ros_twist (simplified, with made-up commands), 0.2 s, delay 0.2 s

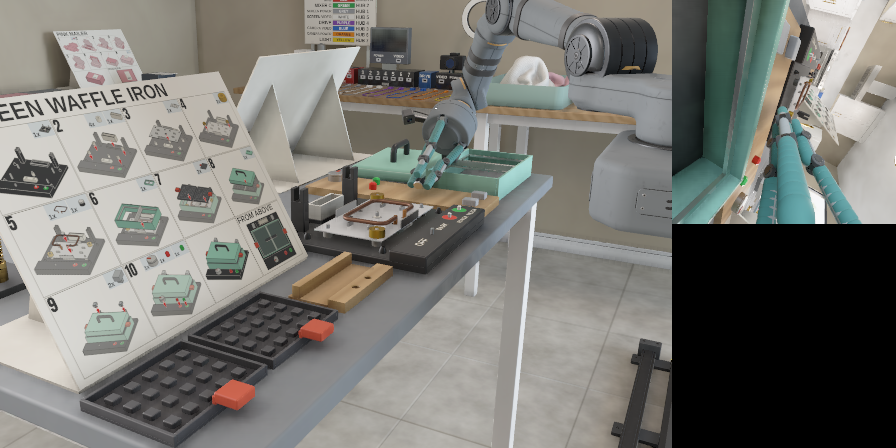R 498 -138 51, -1 90 -43, -87 21 45, 20. Base. Camera 43 1014 355, 46 -83 -31, -87 -48 0

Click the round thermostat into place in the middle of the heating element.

twist: {linear: {x: -0.077, y: -0.001, z: -0.006}, angular: {x: -0.01, y: -0.01, z: 0.00}}
gripper: {position: 0.015}
cmd_vel: {linear: {x: 0.000, y: 0.000}, angular: {z: 0.00}}
